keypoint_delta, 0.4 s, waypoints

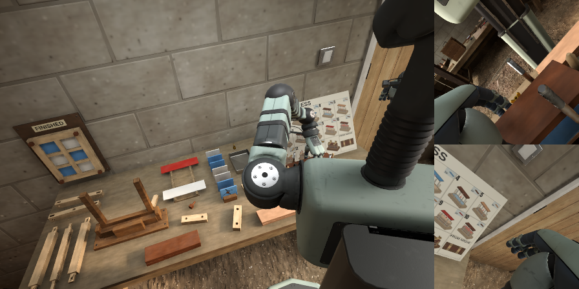R 594 453 744, 0 100 1, 23 -1 97, 81, tips 13 -10 103, 18 89 104, 3 90 105, -11 90 102. L 323 668 680, -3 100 -5, -27 4 96, 50, tips 12 -4 105, 20 -66 106, 4 -66 105, -9 -36 47. Base. Camera 779, -7 61 79, 99 12 0

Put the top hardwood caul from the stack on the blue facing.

R500500500500500499500500499 L501544500504500487496501515t501479499i500508499m501510498r500500500
